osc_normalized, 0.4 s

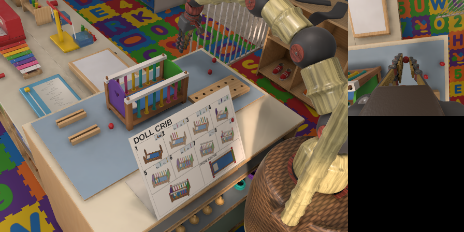R 883 -92 137, 24 1 -97, 3 -100 0, 19. Base. Camera -225 736 1037, 58 -42 -70, -55 -84 5

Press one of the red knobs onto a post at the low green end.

[-0.178, 0.394, 0.405, 0.000, 0.000, 0.000, 1.00, 0.000, 0.000, 0.000]
